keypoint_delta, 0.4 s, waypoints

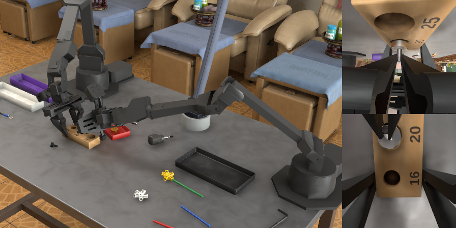R -297 851 1439, 20 97 -15, -58 -1 -81, 48. L -255 816 1416, -64 50 59, -70 -6 -71, 5. Camera 869, 2 47 88, 100 -4 0

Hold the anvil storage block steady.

R500500500498499496503500503 L505507498495488505488487499
